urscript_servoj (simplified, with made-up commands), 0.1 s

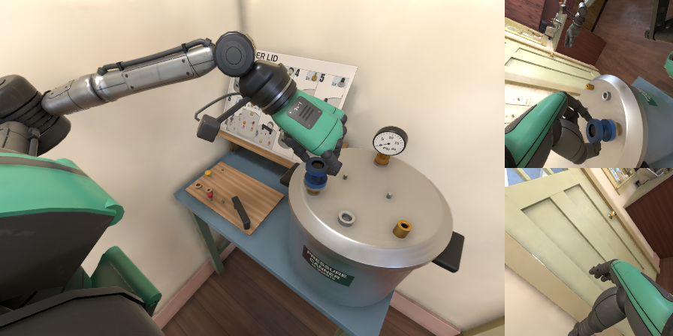R joints -35 0 41 140 31 -20 78, 365 -452 282, 96 22 -16, 23 -97 6, 96, tips 15 -12 123, 21 106 124, 4 106 125, -13 107 122, -28 104 102. L joints 88 79 -70 131 107 -57 -55, 409 154 336, 41 -4 -91, 10 100 0, 23, tips 14 -20 124, 16 -70 125, 7 -45 63, -10 -43 56, -22 -42 51. Torso joints 249. Base. Head 38 38. Camera 120 53 607, 55 48 -68, 61 -79 -7
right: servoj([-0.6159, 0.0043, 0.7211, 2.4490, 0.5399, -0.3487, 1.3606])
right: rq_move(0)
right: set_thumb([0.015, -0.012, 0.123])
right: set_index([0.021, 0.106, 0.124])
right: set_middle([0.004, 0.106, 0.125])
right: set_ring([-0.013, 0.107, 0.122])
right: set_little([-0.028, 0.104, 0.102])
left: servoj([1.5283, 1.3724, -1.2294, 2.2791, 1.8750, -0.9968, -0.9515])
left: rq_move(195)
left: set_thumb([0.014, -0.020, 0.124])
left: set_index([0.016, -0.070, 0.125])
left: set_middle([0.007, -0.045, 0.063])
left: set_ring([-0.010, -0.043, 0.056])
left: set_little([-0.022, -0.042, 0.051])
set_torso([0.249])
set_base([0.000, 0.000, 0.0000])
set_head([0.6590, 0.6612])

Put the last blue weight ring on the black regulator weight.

left: servoj([1.5070, 1.3773, -1.2418, 2.2851, 1.8555, -0.9742, -0.9595])
left: rq_move(234)
left: set_thumb([0.015, -0.034, 0.122])
left: set_index([0.018, -0.056, 0.121])
